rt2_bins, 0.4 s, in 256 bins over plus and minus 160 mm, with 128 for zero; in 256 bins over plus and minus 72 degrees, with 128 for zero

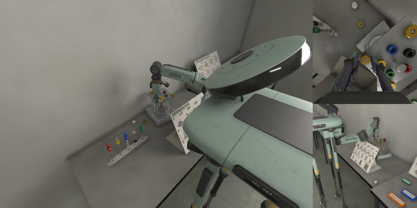R 683 -126 231, 0 0 -100, 60 -80 0, 32. Base. Camera 19 437 862, 61 -50 -61, -66 -75 -4

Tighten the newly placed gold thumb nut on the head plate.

0 128 129 128 128 128 208 186 128 128 128
